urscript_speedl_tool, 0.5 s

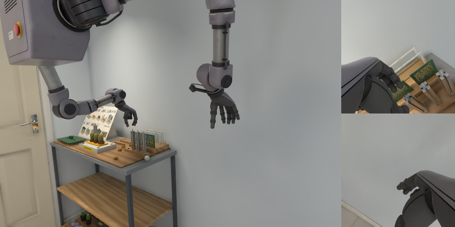R 196 173 869, 0 100 0, 65 0 76, 96, tips 15 -12 123, 26 105 124, 5 106 125, -16 106 122, -40 102 103. L -262 253 1345, 0 100 0, -66 0 -75, 33, tips 15 -23 124, 23 -71 126, 5 -71 126, -11 -40 66, -27 -38 60. Base. Camera 453, -1 14 99, 100 4 0

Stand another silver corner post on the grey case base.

speedl(in_tool([0.000, 0.000, 0.000, 0.00, 0.00, 0.00]), a=5) # right
rq_move(0) # right
set_thumb([0.000, 0.000, 0.000]) # right
set_index([0.000, 0.000, 0.000]) # right
set_middle([0.000, 0.000, 0.000]) # right
set_ring([0.000, 0.000, 0.000]) # right
set_little([0.000, 0.000, 0.000]) # right
speedl(in_tool([-0.001, -0.023, 0.036, 0.00, 0.00, 0.00]), a=5) # left
rq_move(167) # left
set_thumb([0.000, 0.000, 0.000]) # left
set_index([0.000, 0.000, 0.000]) # left
set_middle([0.000, 0.000, 0.000]) # left
set_ring([0.000, 0.000, 0.000]) # left
set_little([0.000, 0.000, 0.000]) # left
set_base([0.000, 0.000, 0.000])
